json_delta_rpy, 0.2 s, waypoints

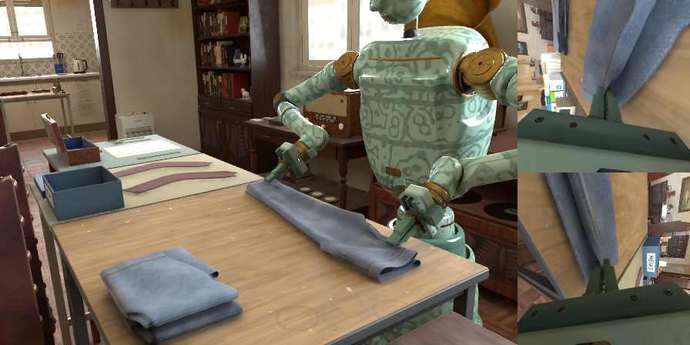R 431 -252 33, 84 -1 -54, 54 0 84, 4. L 480 297 31, 84 -1 -55, -54 2 -84, 4. Base. Camera 1180 913 443, -50 -82 -27, -85 53 -4

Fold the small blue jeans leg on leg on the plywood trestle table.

{"right": {"position": {"x": -2.5, "y": -0.6, "z": -3.0}, "grip": 0.00}, "left": {"position": {"x": -0.1, "y": 0.5, "z": -0.3}, "rotation": {"roll": -0.1, "pitch": 0.3, "yaw": 0.1}, "grip": 0.00}, "base": {"forward": -0.1, "left": 0.0, "turn_left": 0.0}}
